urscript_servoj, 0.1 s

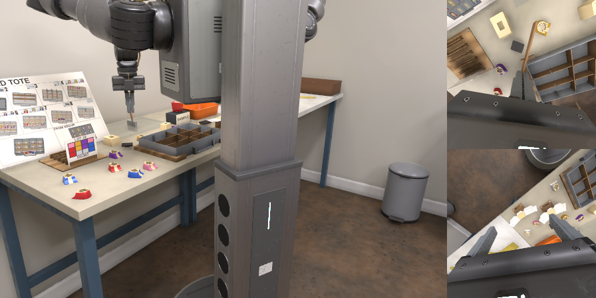R joints -26 135 29 125 -61 29 154, 412 -388 315, 0 0 -100, 0 100 0, 110. L joints 105 28 -112 126 -70 2 -6, 424 191 154, 0 1 -100, -21 -98 0, 1. Torso joints 753. Base. Camera -782 494 425, 82 -47 -33, -50 -87 1
servoj([-0.4519, 2.3559, 0.5001, 2.1778, -1.0642, 0.4979, 2.6845]) # right
rq_move(0) # right
servoj([1.8384, 0.4850, -1.9613, 2.1975, -1.2259, 0.0415, -0.1046]) # left
rq_move(252) # left
set_torso([0.753])
set_base([0.000, 0.000, 0.0000])

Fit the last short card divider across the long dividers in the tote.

servoj([-0.4531, 2.3546, 0.4994, 2.1776, -1.0634, 0.4964, 2.6838]) # right
servoj([1.8150, 0.3401, -1.9105, 2.2411, -1.2294, 0.0203, 0.3498]) # left
rq_move(254) # left
